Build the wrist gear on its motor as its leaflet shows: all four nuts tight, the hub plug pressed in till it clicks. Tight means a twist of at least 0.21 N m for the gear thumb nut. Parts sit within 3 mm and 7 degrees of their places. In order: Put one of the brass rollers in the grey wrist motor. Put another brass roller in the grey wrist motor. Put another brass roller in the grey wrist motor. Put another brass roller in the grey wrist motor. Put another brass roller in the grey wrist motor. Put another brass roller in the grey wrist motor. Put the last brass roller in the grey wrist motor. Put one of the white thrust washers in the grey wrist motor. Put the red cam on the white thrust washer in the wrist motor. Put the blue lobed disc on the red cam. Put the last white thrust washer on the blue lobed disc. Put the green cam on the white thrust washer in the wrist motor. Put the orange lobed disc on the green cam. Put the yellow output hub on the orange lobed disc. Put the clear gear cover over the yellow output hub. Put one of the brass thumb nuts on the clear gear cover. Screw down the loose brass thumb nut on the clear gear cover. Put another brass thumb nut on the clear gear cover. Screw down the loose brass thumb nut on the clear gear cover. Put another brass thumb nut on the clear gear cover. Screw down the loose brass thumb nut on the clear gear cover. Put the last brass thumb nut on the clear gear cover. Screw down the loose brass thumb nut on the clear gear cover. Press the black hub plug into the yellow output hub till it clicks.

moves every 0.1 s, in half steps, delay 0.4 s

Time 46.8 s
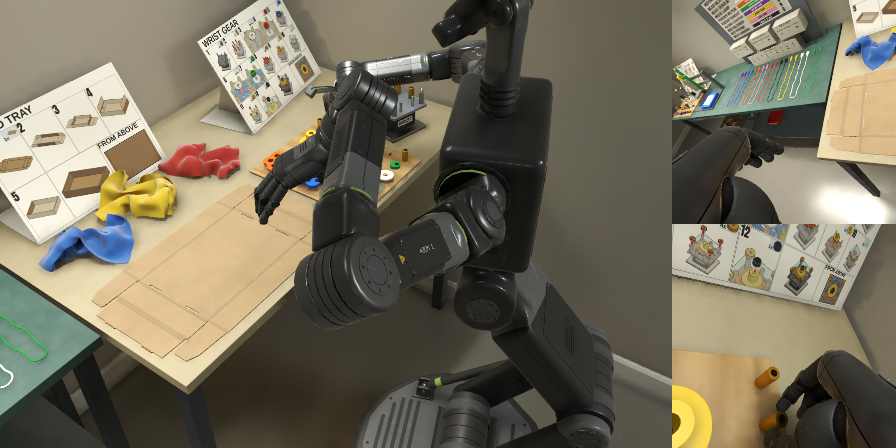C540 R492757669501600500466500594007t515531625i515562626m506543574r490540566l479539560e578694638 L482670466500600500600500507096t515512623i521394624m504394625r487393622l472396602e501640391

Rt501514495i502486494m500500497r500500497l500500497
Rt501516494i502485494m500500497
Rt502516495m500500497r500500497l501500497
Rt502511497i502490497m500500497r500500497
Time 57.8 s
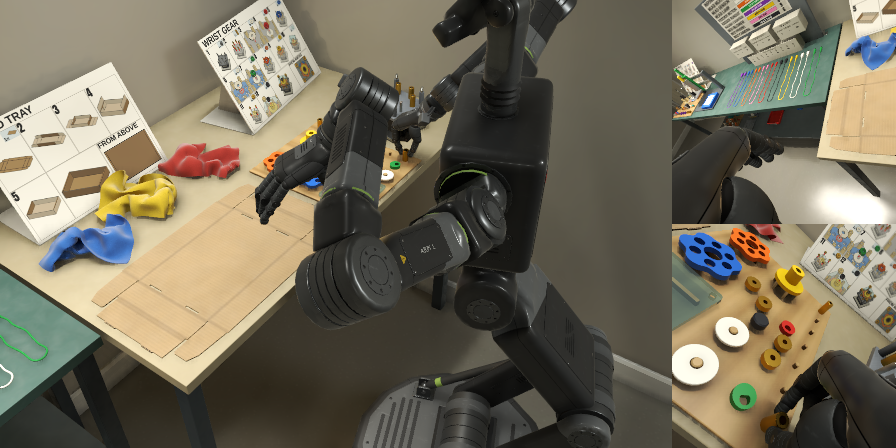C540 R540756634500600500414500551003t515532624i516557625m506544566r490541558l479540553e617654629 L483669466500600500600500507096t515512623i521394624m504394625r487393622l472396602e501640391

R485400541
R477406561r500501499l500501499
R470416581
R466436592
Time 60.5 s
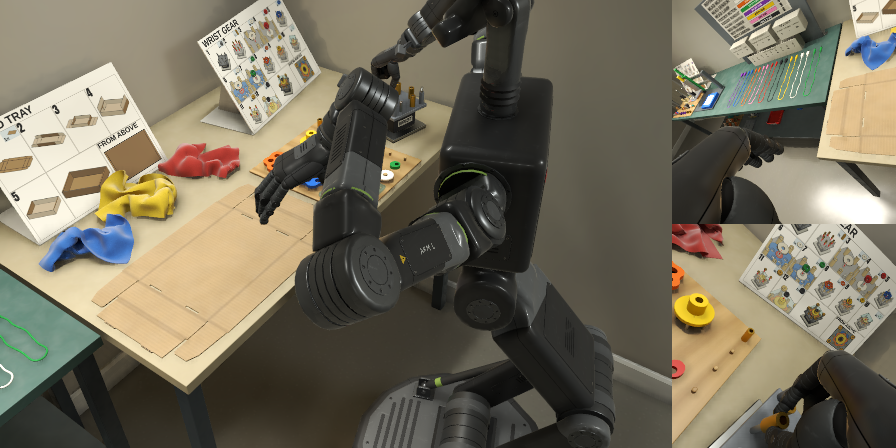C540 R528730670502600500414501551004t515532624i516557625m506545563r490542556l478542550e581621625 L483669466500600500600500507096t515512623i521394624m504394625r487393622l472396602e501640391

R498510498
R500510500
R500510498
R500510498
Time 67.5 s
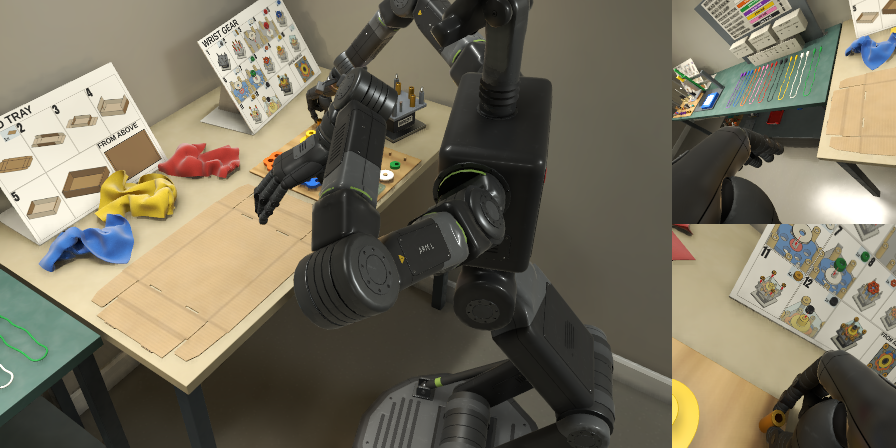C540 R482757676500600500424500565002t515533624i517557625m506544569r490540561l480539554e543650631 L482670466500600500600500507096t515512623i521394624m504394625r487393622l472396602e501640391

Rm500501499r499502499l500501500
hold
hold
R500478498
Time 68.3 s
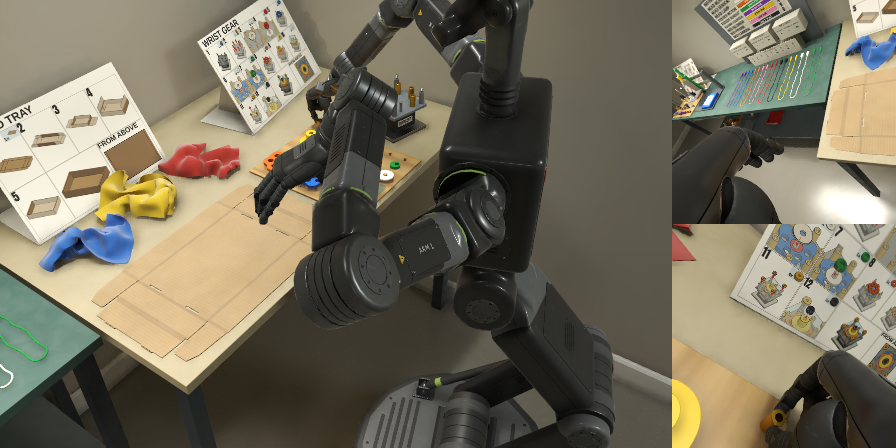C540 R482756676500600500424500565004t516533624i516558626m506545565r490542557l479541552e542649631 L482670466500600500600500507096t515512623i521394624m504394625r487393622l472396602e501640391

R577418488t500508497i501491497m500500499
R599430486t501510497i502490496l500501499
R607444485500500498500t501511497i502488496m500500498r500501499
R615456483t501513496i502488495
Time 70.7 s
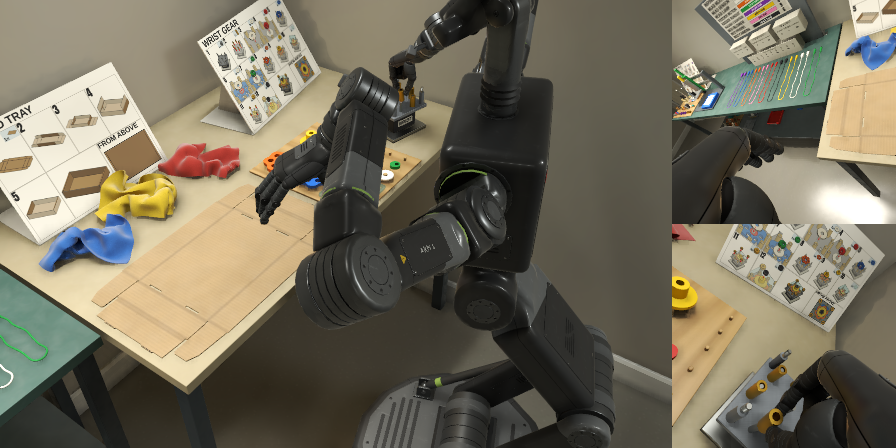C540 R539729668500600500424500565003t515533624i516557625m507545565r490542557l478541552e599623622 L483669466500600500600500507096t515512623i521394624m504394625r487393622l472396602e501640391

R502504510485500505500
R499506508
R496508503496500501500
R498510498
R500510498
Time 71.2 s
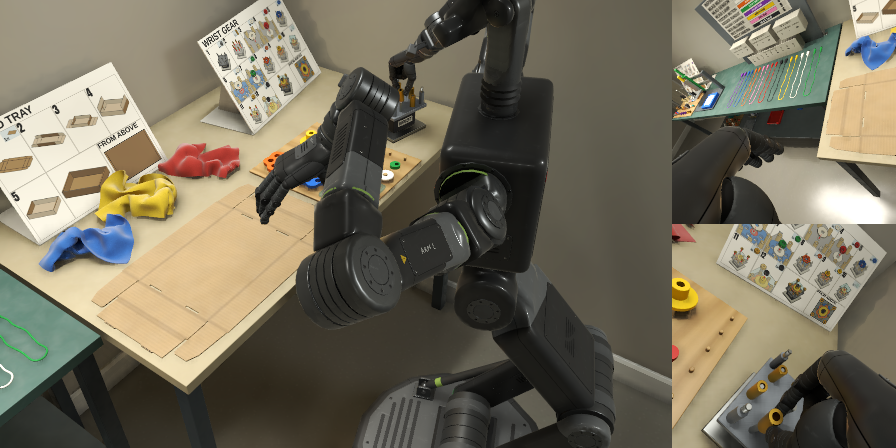C540 R540730668499600497424501565003t515533624i516557625m507545565r490542557l478541552e595621622 L483669466500600500600500507096t515512623i521394624m504394625r487393622l472396602e501640391

R500510498
R498512498
R498510500
R498510500
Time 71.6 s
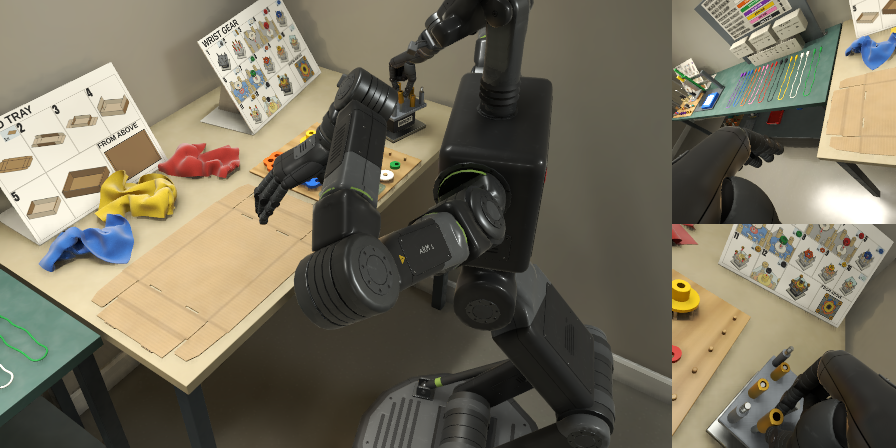C540 R540732669498600492424504565003t515533624i516557625m507545565r490542557l478541552e590621624 L483670466500600500600500507096t515512623i521394624m504394625r487393622l472396602e501640391

R498510498
R498510498
R498510498
R498510498
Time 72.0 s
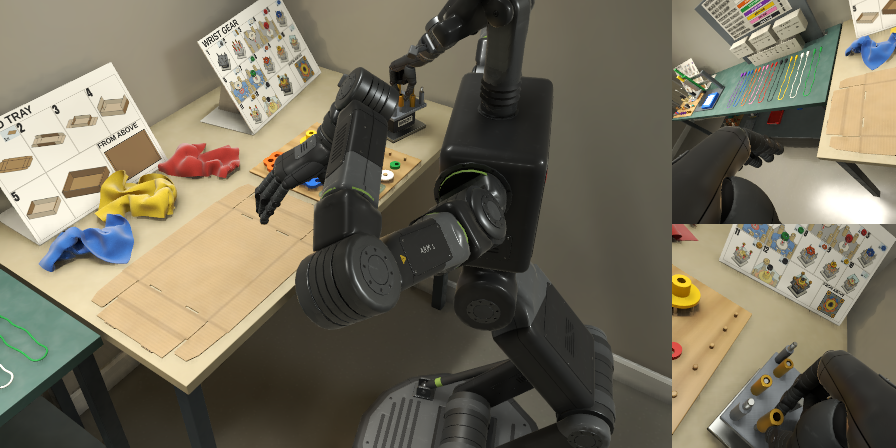C540 R540734669498600492424503565003t515533624i516557625m507545565r490542557l478541552e592624625 L483669466500600500600500507096t515512623i521394624m504394625r487393622l472396602e501640391

R498510498
R498510498t502506498
hold
hold
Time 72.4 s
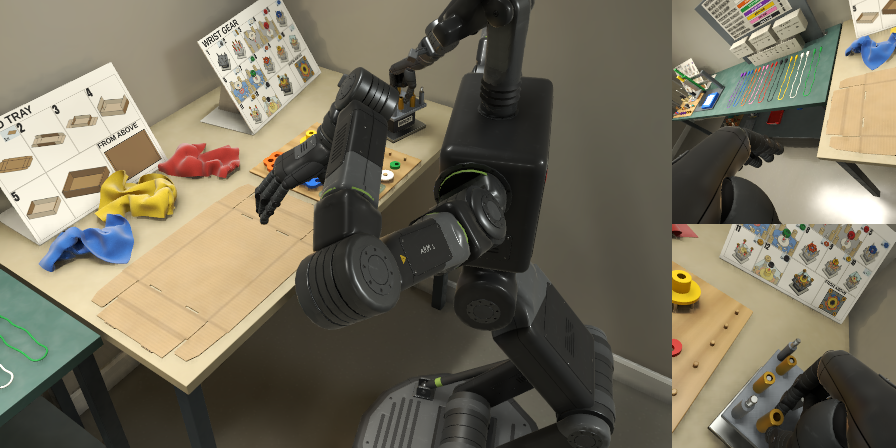C540 R540737669498600492424504565003t515533624i516557625m507545565r490542557l478541552e593626626 L483669466500600500600500507096t515512623i521394624m504394625r487393622l472396602e501640391

R498498498
hold
hold
R498498498t500504499i500497499
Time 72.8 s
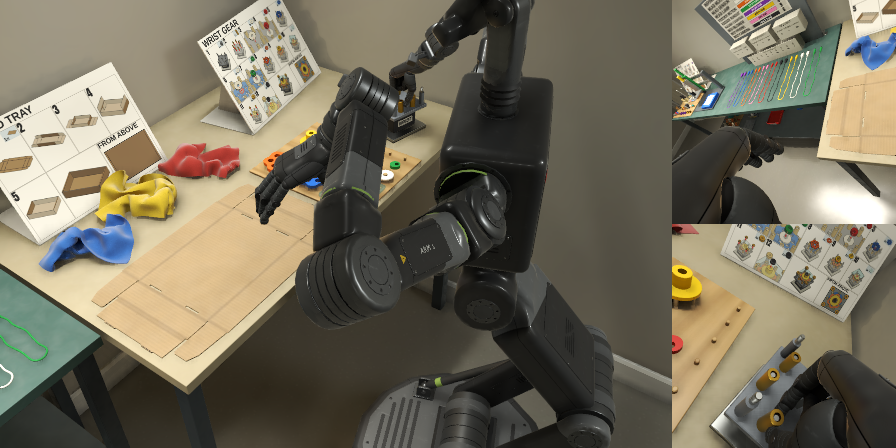C540 R540739669498600492424504565003t515533624i516557625m507545565r490542557l478541552e595628628 L483669466500600500600500507096t515512623i521394624m504394625r487393622l472396602e501640391

R498496498t500501500i500499500
Rt500499500i500501500
R498492498t500498500i500502500
R498478498t500498500i500502500
R495462495500502500500t501497500i500503500
R486450478502514500500t500494500i499508500m500500502r500500502l500500502
R473448454502526500500t500496500m500501504e546478471
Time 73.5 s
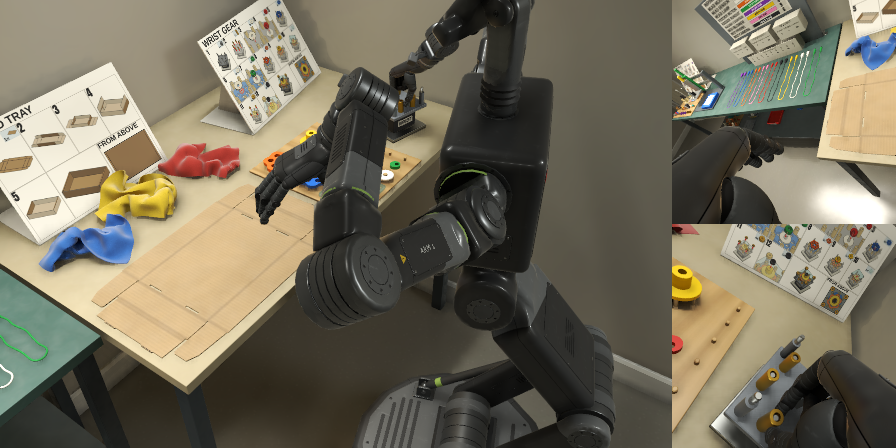C540 R540739669498600492424503565004t515532624i516558626m507545565r490542557l478541552e595628627 L483669466500600500600500507096t515512623i521394624m504394625r487393622l472396602e501640391

R461464430502534498500m500499506r500499506l501499505
R452482415504540497500
R444506402504542497500i500501500m500500502r500500503l500500503
R439520399506544497500m500500502r500500502l500500502
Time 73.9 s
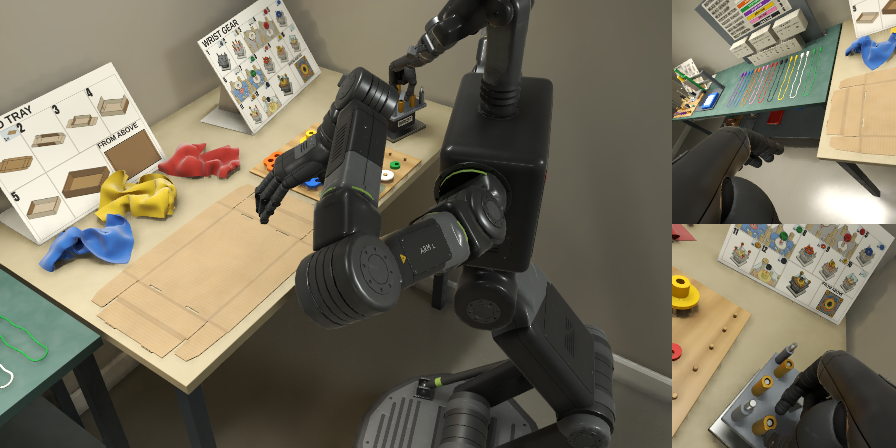C540 R538731667497600493428503569012t516527624i516563625m507545566r490542558l478541553e597622622 L482670466500600500600500507096t515512623i521394624m504394625r487393622l472396602e501640391

R443532409505542495500m500500502r500500502
R449536420503536495500r500499502l501499502
R457540429501532496500m499500502
R464546435501530496500r500499501
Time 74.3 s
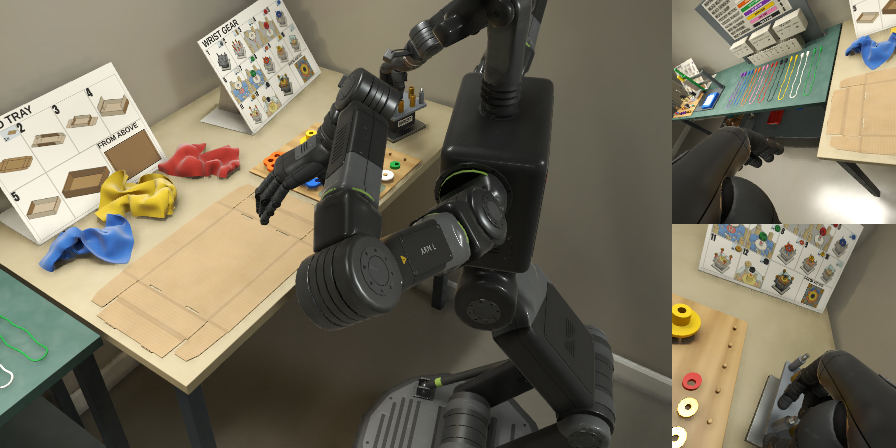C540 R530728651496600495447502585015t515526624i515567625m507544571r490541563l478540557e606631625 L483669465500600500600500507096t515512623i521394624m504394625r487393622l472396602e501640391

R469554443501530496500e441704509
R472558448503528495500m500500501e435672491
R476562458504522497500
R485556472502514498500
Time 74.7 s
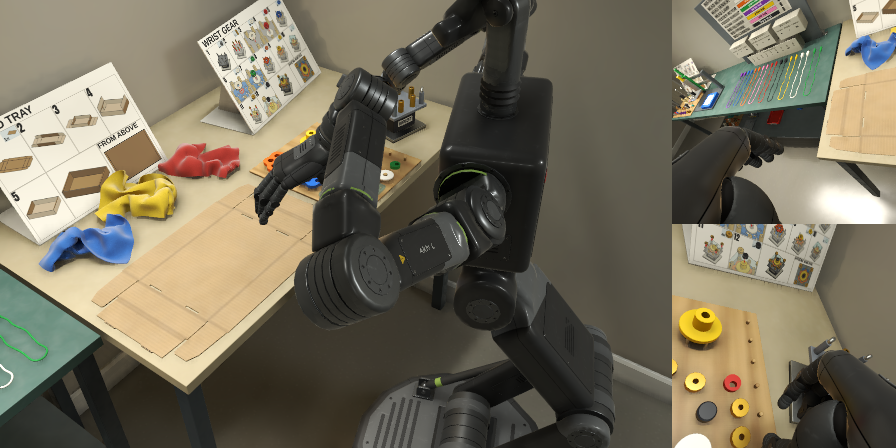C540 R519735634498600498470501595015t515526624i515568625m507544573r490540565l479539559e597659638 L482670466500600500600500507096t515512623i521394624m504394625r487393622l472396602e501640391

R494534487
hold
R500500500500500500500
hold
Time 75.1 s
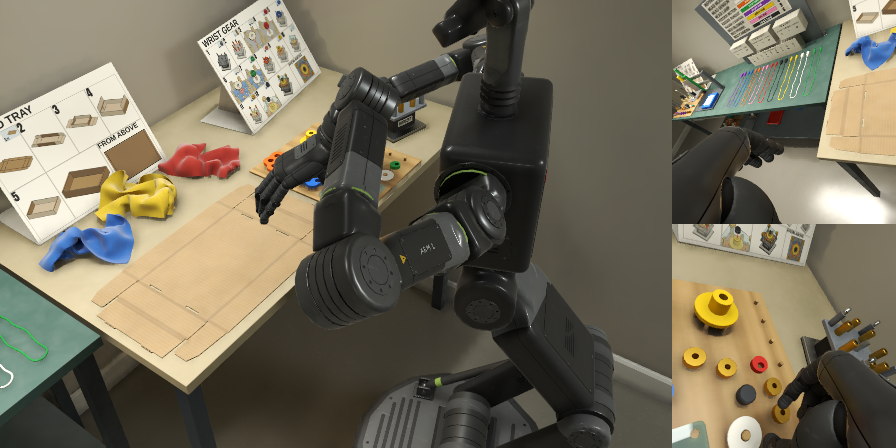C540 R513748623499600500490500600015t515526624i515568625m506544574r490540566l479539560e584697637 L483670466500600500600500507096t515512623i521394624m504394625r487393622l472396602e501640391

hold
hold
hold
R500500500
hold
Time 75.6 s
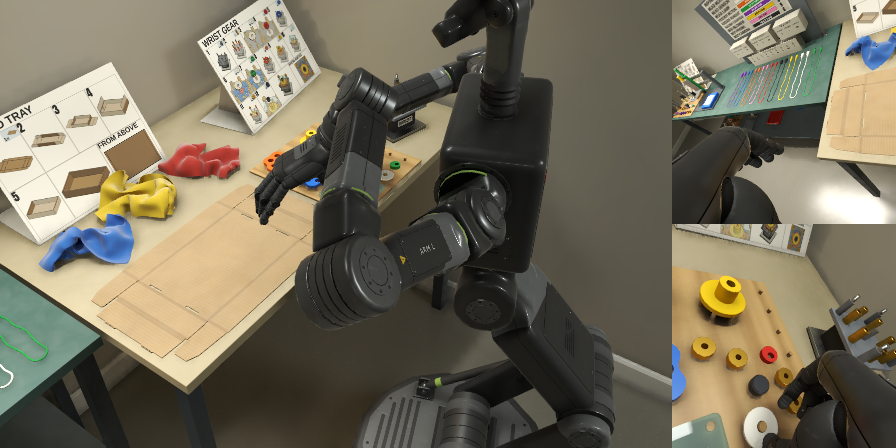C540 R513751622500600500492500600015t515526624i515568625m506544574r490540566l479539560e584698636 L483670466500600500600500507096t515512623i521394624m504394625r487393622l472396602e501640391

hold
R498518502t500498500i500502500
R498538502t500492500i500508500
R500546500t500487500i500513500
R500538500502502500500t500486500i500514500
R498522500
hold
Rt500498500
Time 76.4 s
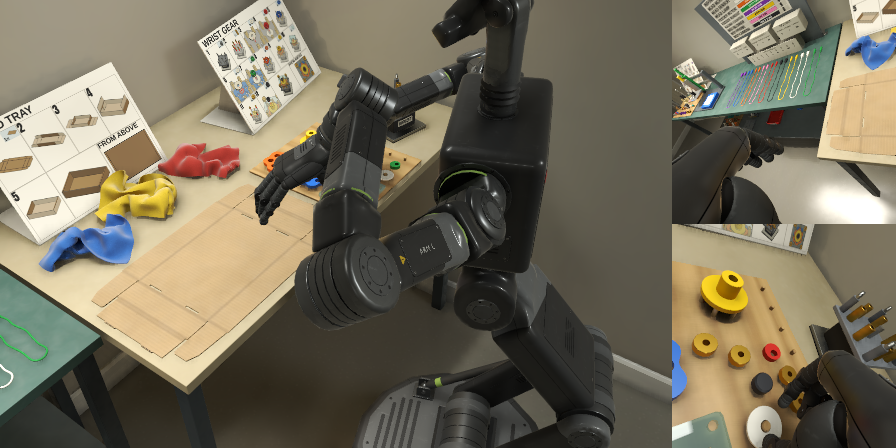C540 R513756623500600500492500600021t515522624i516572625m506544574r490540566l479539560e584700635 L483670466500600500600500507096t515512623i521394624m504394625r487393622l472396602e501640391

R500498500
hold
Rt500506500i500495500
hold
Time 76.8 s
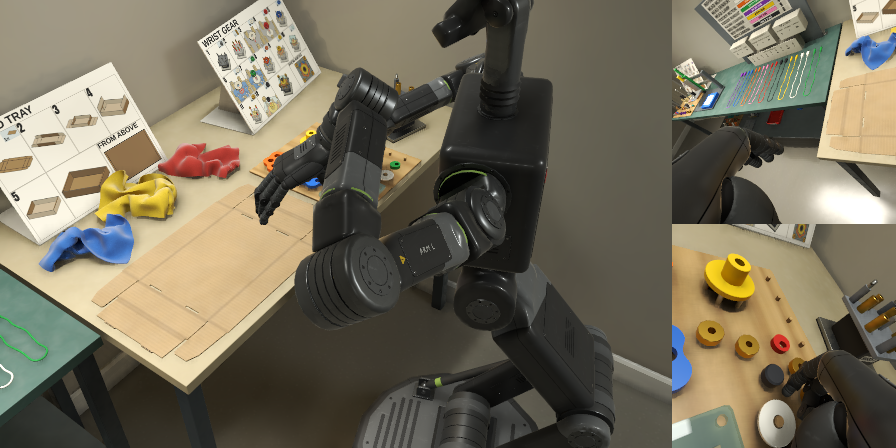C540 R513760623500600500493500600039t515509624i515584625m506544574r490540566l479539560e584702634 L483670466500600500600500507096t515512623i521394624m504394625r487393622l472396602e501640391

hold
Rt500504500i500495500
Rt500503500i500495500
Rt500503500i500495500
Rt500504500i500495500
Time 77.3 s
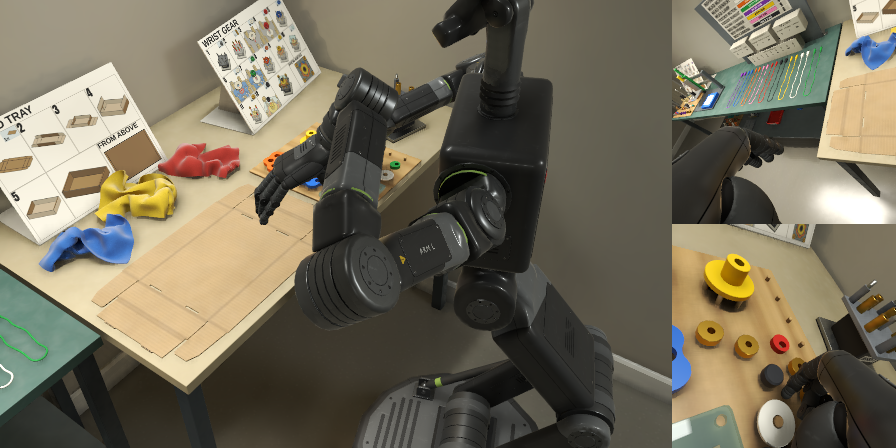C540 R513760623500600500493500600031t515515624i515579625m506544574r490540566l479539560e584702635 L483670466500600500600500507096t515512623i521394624m504394625r487393622l472396602e501640391

Rt500504500i499495500
Rt500499500i499495500
Rt500502500i500497500
Rt500507499i501494499m500500498r500500498l500500499
Rt501513498i502491498m500500497r500500497l500500497
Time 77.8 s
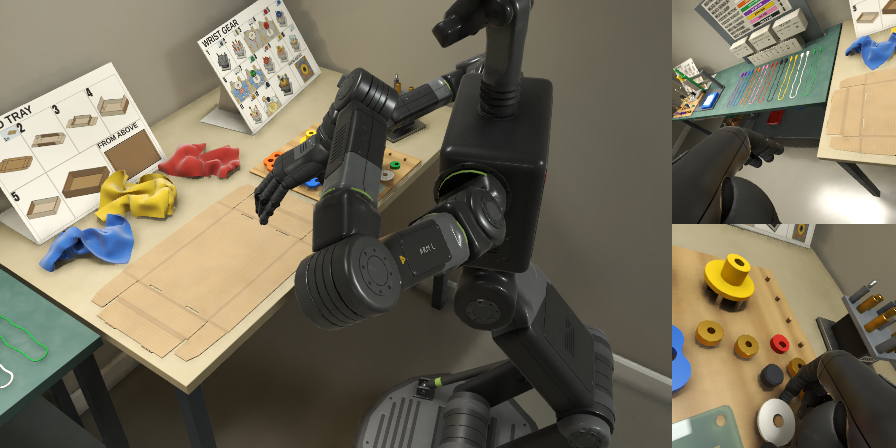C540 R513760623500600500493500600025t515518624i515573626m506544574r490540566l479539560e584702635 L483670466500600500600500507096t515512623i521394624m504394625r487393622l472396602e501640391

Ri501490497m500500497l501500497
Rt501513498i501488497m500500497r500500497
Rm500500497r500500497l501501497
Rm500500497
Rm500500497r500500497
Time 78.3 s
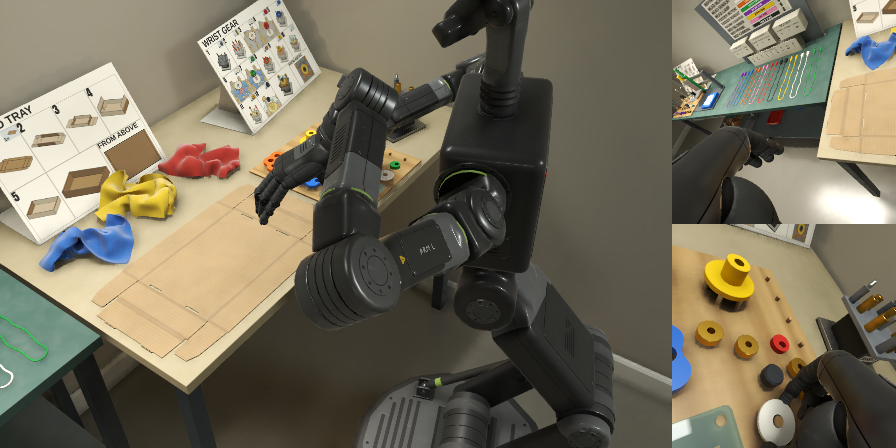C540 R513760623500600500493500600024t515519624i515572626m506544573r490540565l479539559e584702635 L483670466500600500600500507096t515512623i521394624m504394625r487393622l472396602e501640391

Rm500500497r500501497l500500498
R498494500
R498488500m500500497r500501498l500500498
R500474500
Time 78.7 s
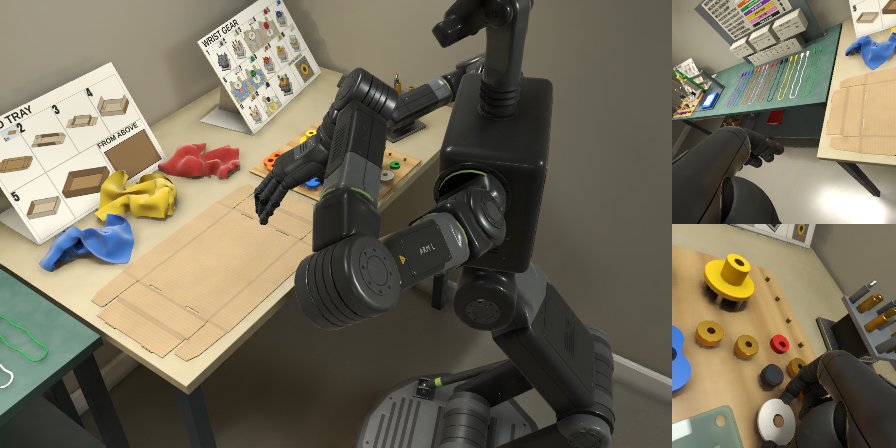C540 R513760623500600500493500600023t515519624i515571625m506544569r490540561l479540555e584702635 L483670466500600500600500507096t515512623i521394624m504394625r487393622l472396602e501640391

R501458504500498500500m500501497r500501498l500501499
R507434515500496500500
R512416532498492502500
R523408559499488506500r499501499l500501499
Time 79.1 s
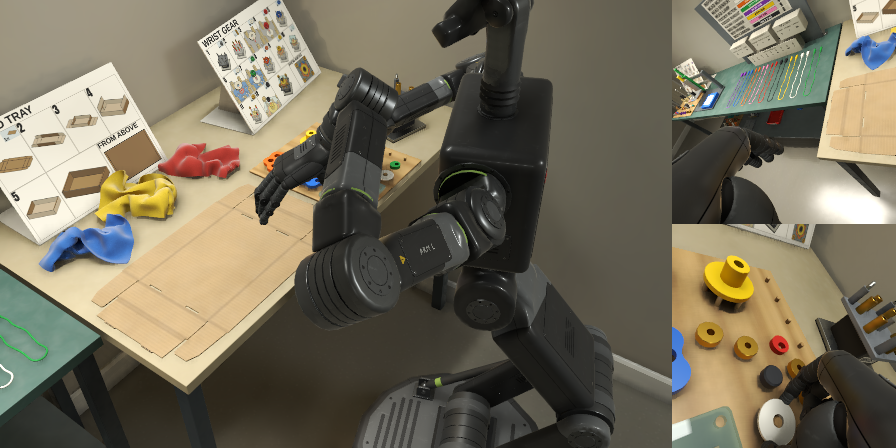C540 R513759623500600500493500600023t515519624i515571625m506544565r490541558l479540553e584701635 L483670466500600500600500507096t515512623i521394624m504394625r487393622l472396602e501640391

R533412579499486508500
R539422594499484508500e572280483
R543434604497482507500e569308455
R547446613497482509500
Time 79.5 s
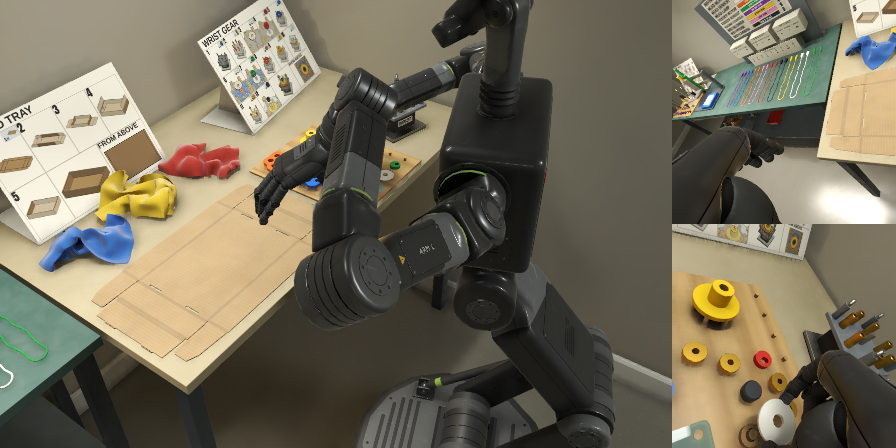C540 R515747626499600500490500599024t515519624i515571625m506545563r490541557l478541552e587692638 L482670466500600500600500507096t515512623i521394624m504394625r487393622l472396602e501640391

R550458619497482509500
R548476619498482511500
R546490620496480511500
R542512606497480509500
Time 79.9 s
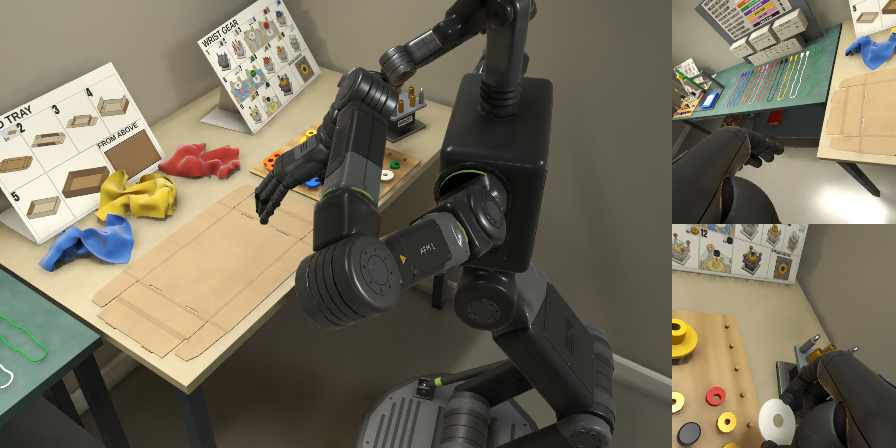C540 R523730647494600499477500597024t515519624i515571625m506545563r490542556l478542551e604645632 L483670466500600500600500507096t515512623i521394624m504394625r487393622l472396602e501640391

R534528585499484508500
R520542553499490506500
R509544525498494502500
R499528506
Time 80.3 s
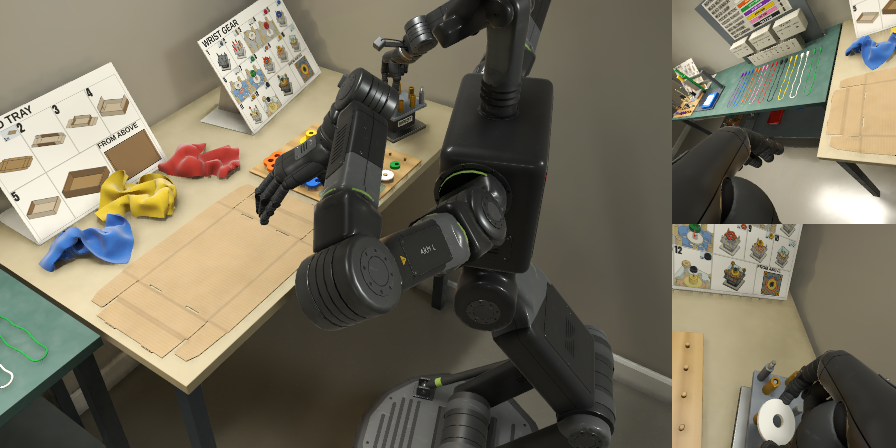C540 R532727668488599495466500594024t515519624i515571625m506545563r490542556l478542551e608636626 L483669466500600500600500507096t515512623i521394624m504394625r487393622l472396602e501640391

hold
hold
hold
R498500498
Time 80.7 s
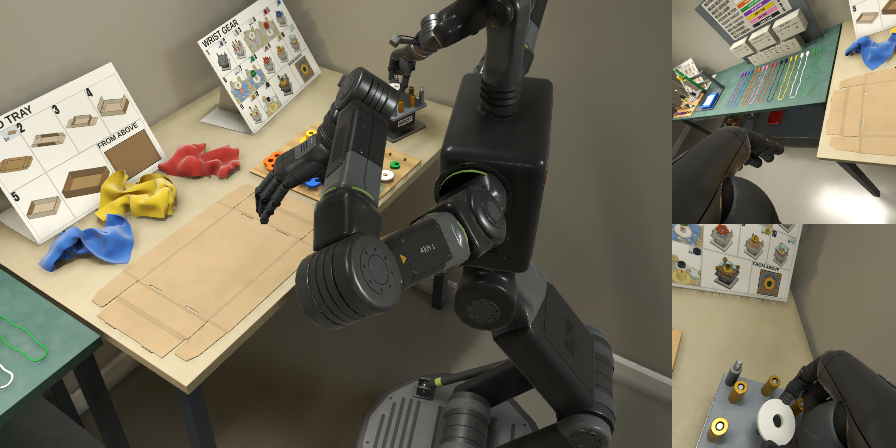C540 R537734681484598493458500591024t515519624i515571625m506545563r490542556l478542551e606638629 L483669466500600500600500507096t515512623i521394624m504394625r487393622l472396602e501640391

hold
R498502498
R497504496502502502500
R497506496
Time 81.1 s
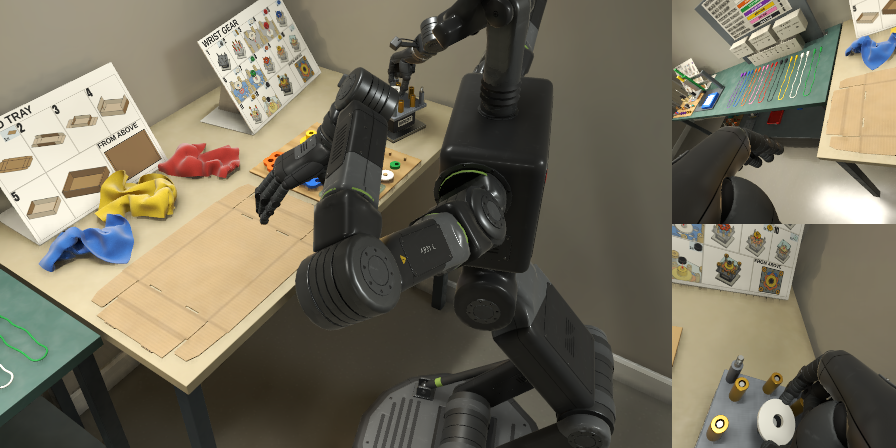C540 R537735681484598493458500591024t515519624i515571625m506545563r490542556l478542551e606639629 L483669466500600500600500507096t515512623i521394624m504394625r487393622l472396602e501640391

R495504497500500500500t500513498r500501500
R495502497
R493500495501500494500
R491500496506500487500
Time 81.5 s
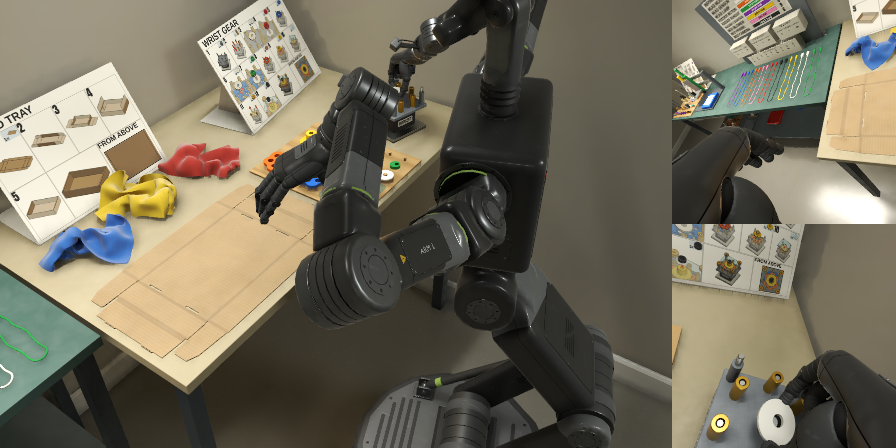C540 R537736681483598494459499591024t515519624i515571625m506545563r490542556l478542551e607641629 L483669466500600500600500507096t515512623i521394624m504394625r487393622l472396602e501640391

R491502496511500480500
R493502497510500478500
R496504499509500482500
R498508498
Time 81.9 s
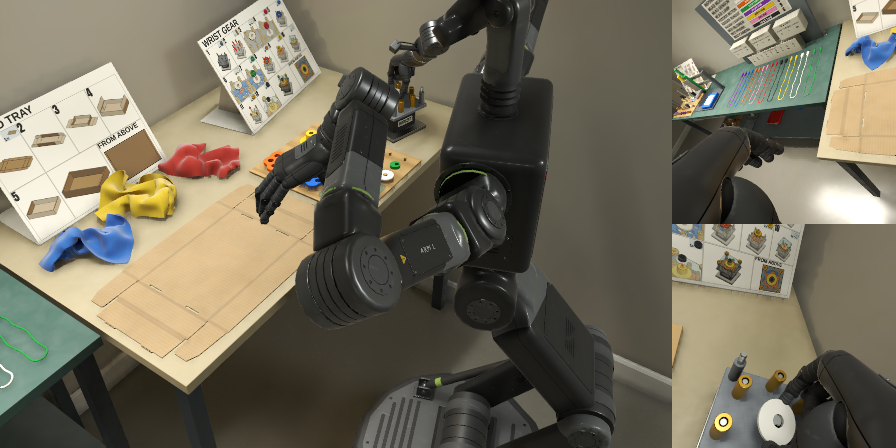C540 R537737681485599493459500591023t514519624i515571625m506545563r490543556l478542551e607641630 L483669466500600500600500507096t515512623i521394624m504394625r487393622l472396602e501640391

R498510498
R498510498
R498510498
R498510498
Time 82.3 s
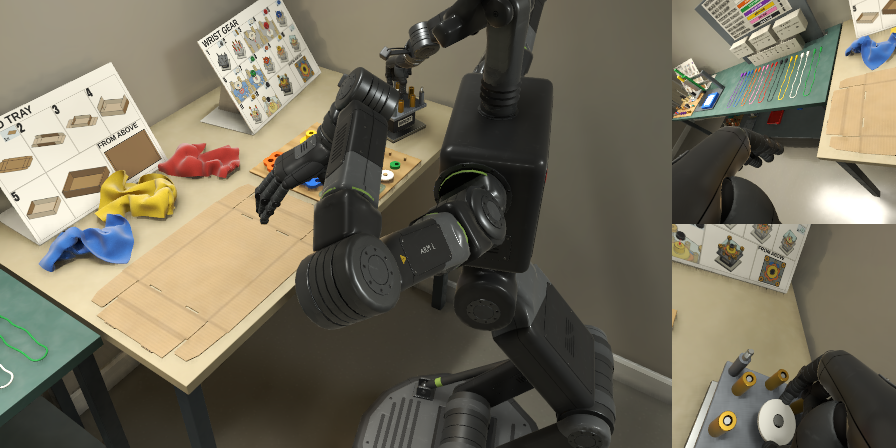C540 R536738681498600500459499591023t514519624i515571625m506545563r490543556l478542551e605643631 L483669466500600500600500507096t515512623i521394624m504394625r487393622l472396602e501640391

R498510498
R498510498
R498508498
R498504498
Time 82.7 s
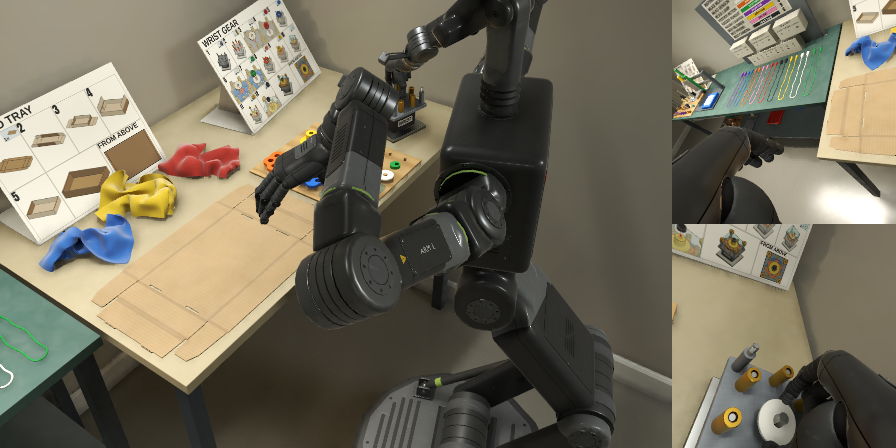C540 R536741681499600501459499591023t514519624i515571625m506545563r490543556l478542551e604645632 L483669466500600500600500507096t515512623i521394624m504394625r487393622l472396602e501640391

hold
hold
R498500500t501509499i501492499
R498498500t500502500i500498500
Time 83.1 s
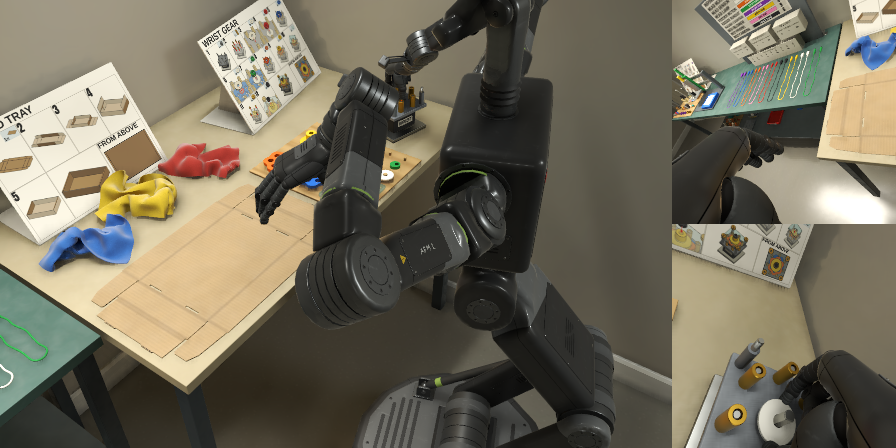C540 R536743681499600500459499591023t514519624i515571625m506545563r490543556l478542551e604647633 L483669466500600500600500507096t515512623i521394624m504394625r487393622l472396602e501640391

Rt500499500i500501500
R498494498t500498500i500501500
R498480498t500498500i500501500
R497460496t500498500i500502500
R490440490t500494500i500506500m500499502r500499502l500499501
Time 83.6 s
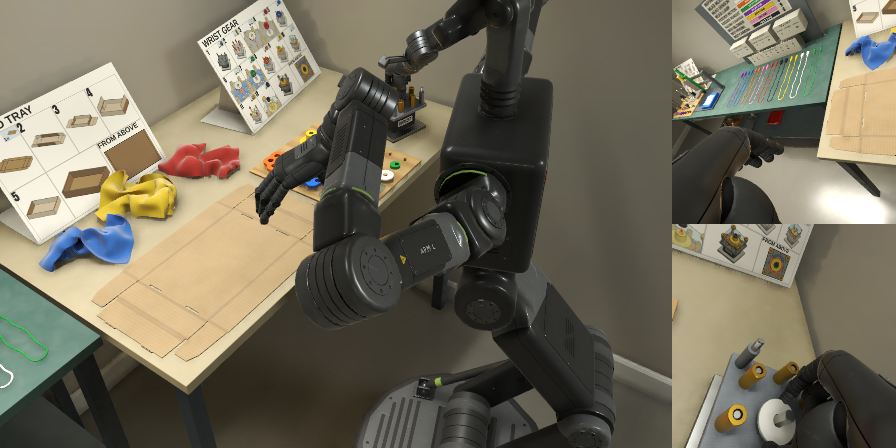C540 R536743681499600500459499591025t514519624i515573625m506545563r490543556l478542551e604647633 L483670466500600500600500507096t515512623i521394624m504394625r487393622l472396602e501640391

R477430476500500498500t501494500i500508500m500499506r500497503l500499504
R453440452m500498507r500498506l500499503
R428460430m500499507r500499504l501499505
R414492416498502500500m500500506r500500503
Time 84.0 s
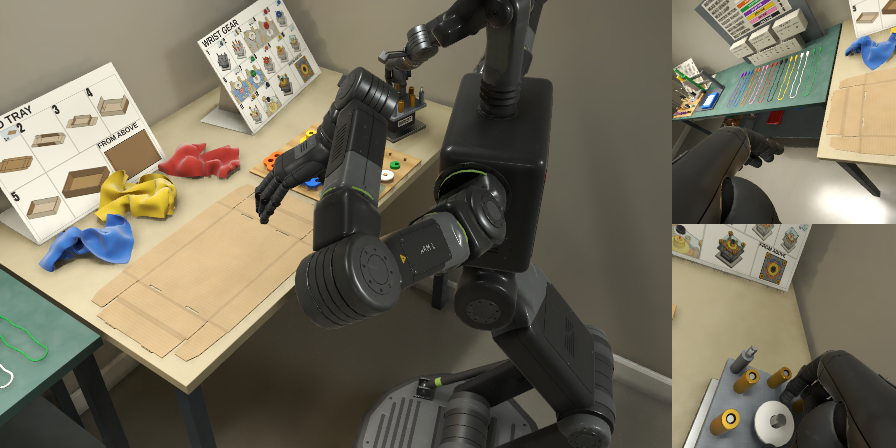C540 R536738680499600501459499591028t514517624i515574625m506545563r490543556l478542551e605644632 L483669466500600500600500507096t515512623i521394624m504394625r487393622l472396602e501640391

R414516416r500500502l500500503
R418538419500502500500r500500502l500500502
R423552424r500500502l500500502
R433570433500502500500r500500502
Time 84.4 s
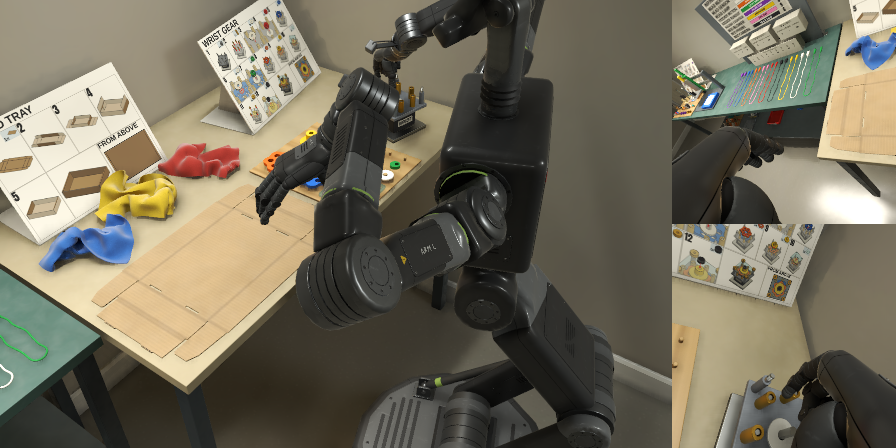C540 R523727667500600500459500591036t515511624i515582625m506543572r490541562l478540556e603644632 L483669466500600500600500507096t515512623i521394624m504394625r487393622l472396602e501640391

R446580447r500500502
R465580464l501499501
R480570479r500500501
R492542491
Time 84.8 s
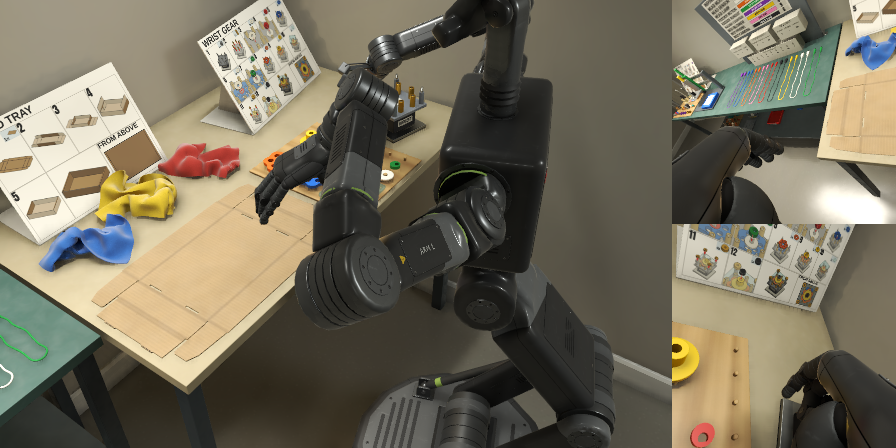C540 R508738652500600500460500592037t515511624i515582625m506543574r490540564l478540559e595670639 L483670466500600500600500507096t515512623i521394624m504394625r487393622l472396602e501640391

R497518496500500500500
hold
hold
hold
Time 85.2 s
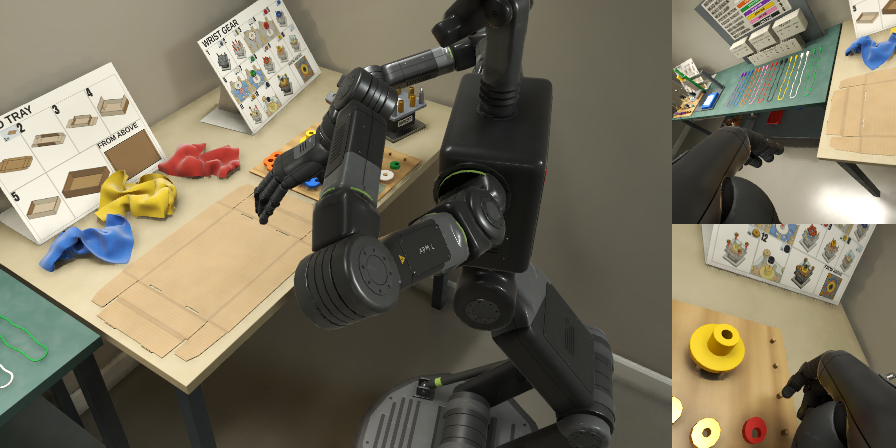C540 R503752647500600500461500592037t515511624i515582625m506543574r490540566l479539560e590687639 L482670466500600500600500507096t515512623i521394624m504394625r487393622l472396602e501640391

R500520498498500498500t500505500i500495500
R501542496t500510500
R501550496498500498500t500510500i500495500
R500540498t500504500i500495500
R500522500t500499500i500498500
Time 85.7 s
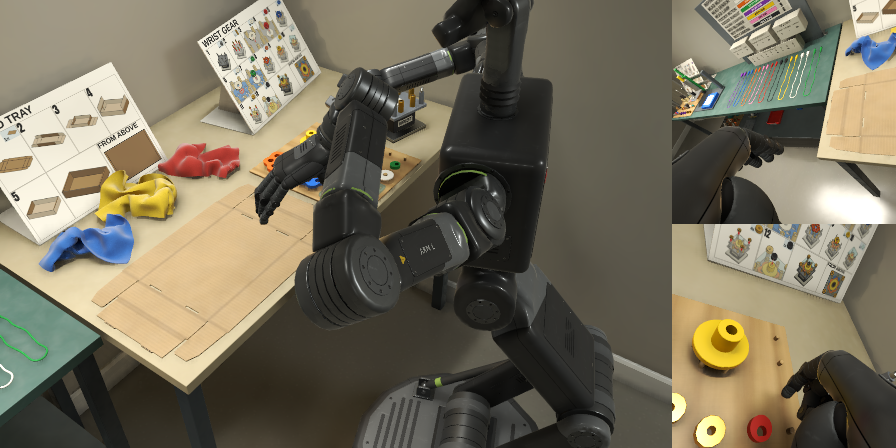C540 R503752647500600500461500592036t515511624i515582625m506543574r490540566l479539560e589687638 L483670466500600500600500507096t515512623i521394624m504394625r487393622l472396602e501640391

Rt501503499i501495499l500500499
R502508498t501509499i501491499m500500497r500500497l500500498
Rt501512498i501488498l501500497
Rm500500497r500500497
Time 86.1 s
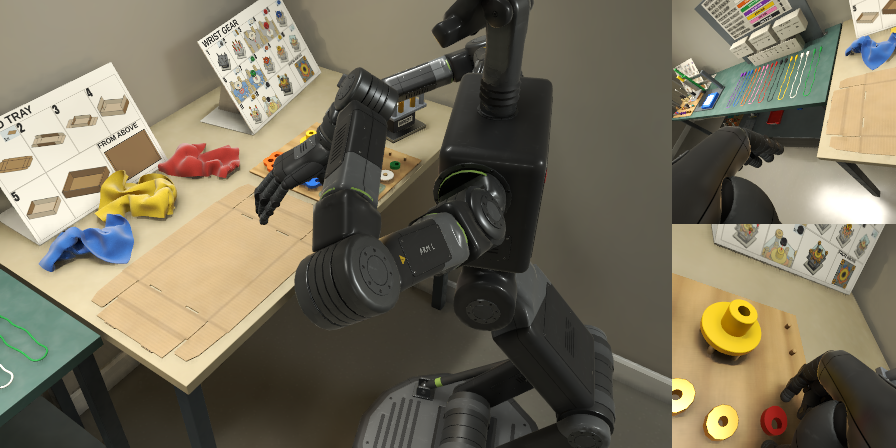C540 R503761647500600499461501592024t515520625i515575625m506543574r490540566l479539560e589692638 L483670466500600500600500507096t515512623i521394624m504394625r487393622l472396602e501640391

Rt501511498i502483497m500500497r500500497l501501497
R501506494500500498500t500510498i502484497m500500497r500500497
Rm500500497l500500498
Rt500511497i502483496m500500497r500500497l500500498
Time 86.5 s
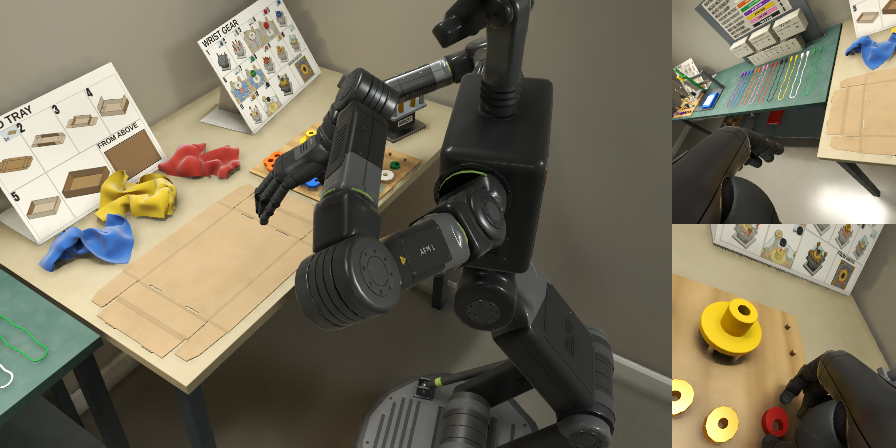C540 R503761647500600500461500592017t516526624i515573625m506543572r490540564l479539558e589692637 L483670466500600500600500507096t515512623i521394624m504394625r487393622l472396602e501640391

Rt501512497m500500497l500500498
Ri502483496m500500497r500501497l500501498
Rl500501498
Rt501512496i503482495m500501498
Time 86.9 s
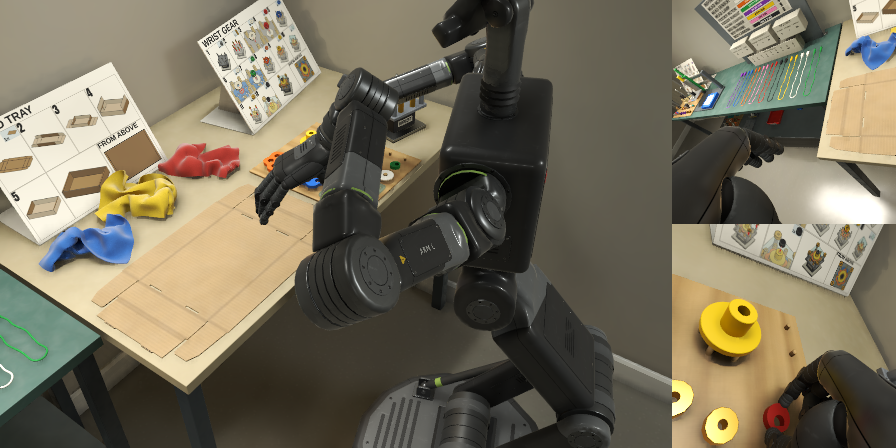C540 R503761647500600501461499592010t516531623i515569625m506543568r490540561l479540555e589692637 L483670466500600500600500507096t515512623i521394624m504394625r487393622l472396602e501640391

hold
Rt501513496i503481495m500501499r500501499l500501499
hold
hold
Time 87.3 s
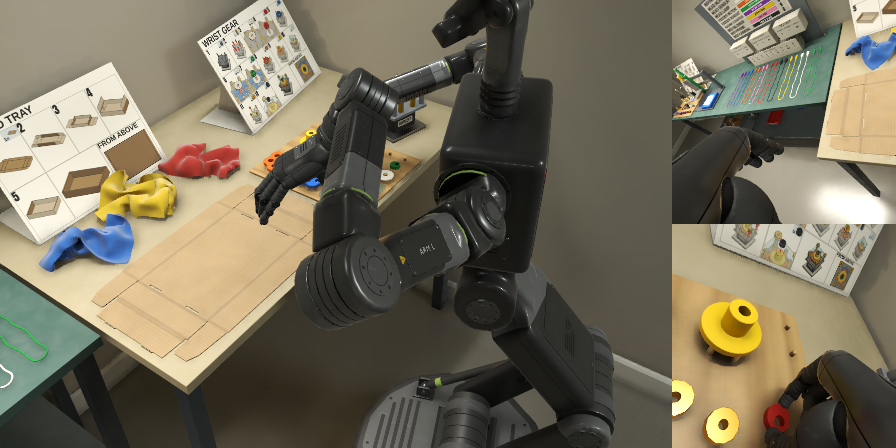C540 R503761647500600501461499592010t516531623i515569625m506544564r490541557l479541552e589692637 L483670466500600500600500507096t515512623i521394624m504394625r487393622l472396602e501640391

R503504495r499501499
R503502495
R501500496
R501496496
R499490496500500500500
R500484498
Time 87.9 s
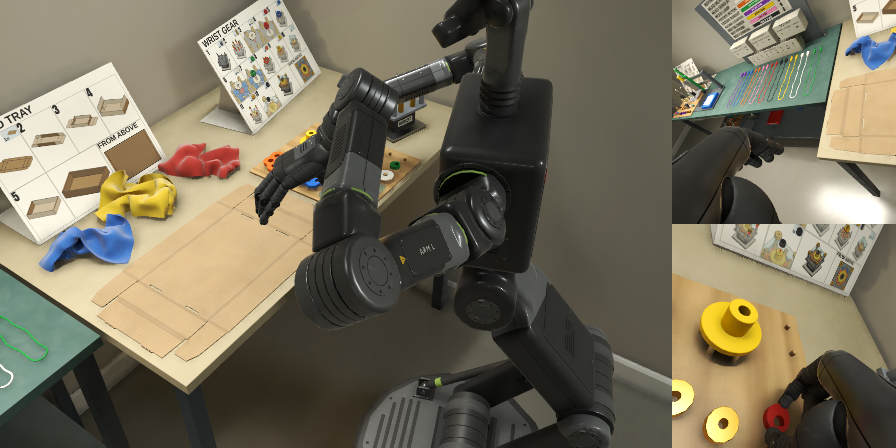C540 R503761647500600500461500592010t516531623i515568625m506545563r490542556l478542551e589692637 L483670466500600500600500507096t515512623i521394624m504394625r487393622l472396602e501640391

R500472500
R502460502
R508440511500504502500t502514496r500501500
R520426521503506504500
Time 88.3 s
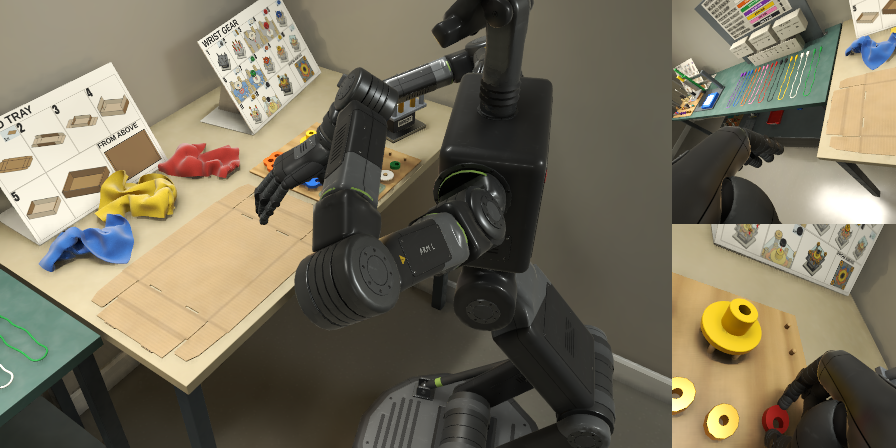C540 R504760646500600500461500592011t515530624i515566625m506544563r490542556l478542551e589691638 L483670466500600500600500507096t515512623i521394624m504394625r487393622l472396602e501640391

R537416538505508505500
R552418554505510505500
R565428566505514507500t502515495i502488496
R572440572507516507500
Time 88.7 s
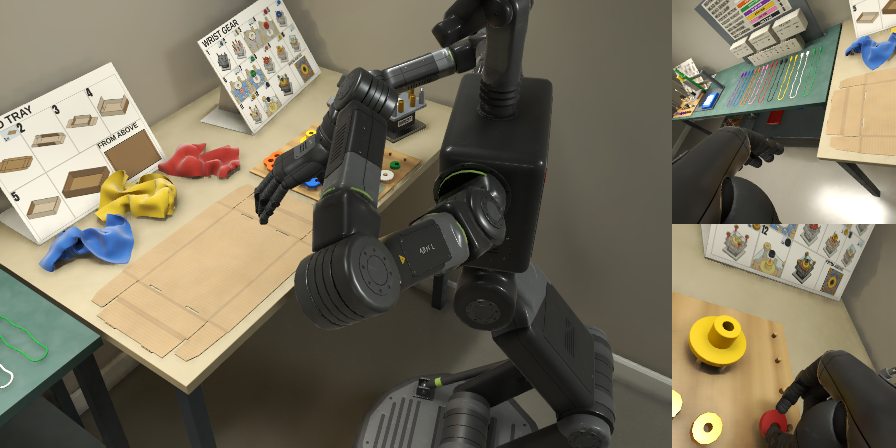C540 R506748649499600501463499593006t515532623i516561624m506544563r490543556l478542551e592682639 L482670466500600500600500507096t515512623i521394624m504394625r487393622l472396602e501640391

R579454579507516507500
R577468579507516507500
R572484572507514507500
R560498562507514507500
